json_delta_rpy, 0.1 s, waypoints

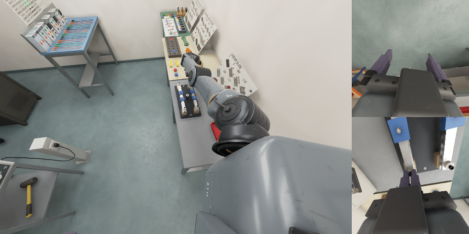R 220 -850 942, 0 -1 -100, 95 33 0, 9. L 579 275 968, 0 0 -100, 0 -100 0, 94. Base. Head -77 60. Camera 175 -65 1673, 11 -49 -87, -98 -22 0

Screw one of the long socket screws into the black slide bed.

{"right": {"position": {"x": -0.2, "y": 0.1, "z": -0.1}, "rotation": {"roll": 0.0, "pitch": 0.0, "yaw": -4.0}, "grip": 0.00}, "left": {"position": {"x": -0.2, "y": 0.3, "z": 0.3}}, "base": {"forward": -0.1, "left": 0.1, "turn_left": 0.0}, "head": {"pan": 0.1, "tilt": 0.0}}
